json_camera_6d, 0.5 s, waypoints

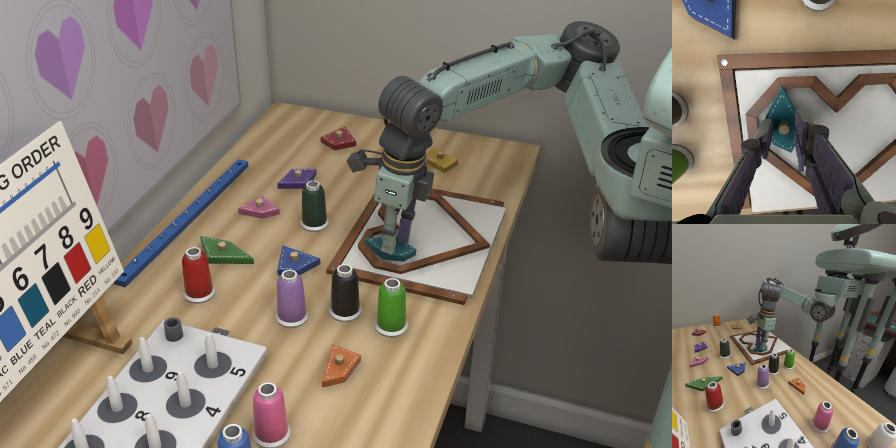R 91 21 1325, -6 76 65, 40 -58 71, 25. Base. Camera 829, -2 -82 -58
{"arm": {"position": [0.091, 0.021, 1.325], "rotation": [-0.913, -0.302, 0.272, 0.403, -0.578, 0.709], "gripper": 0.025}, "base": [0.000, 0.000, 0.000]}

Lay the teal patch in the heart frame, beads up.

{"arm": {"position": [0.091, 0.020, 1.325], "rotation": [-0.913, -0.303, 0.272, 0.403, -0.578, 0.709], "gripper": 0.000}, "base": [0.000, 0.000, 0.000]}
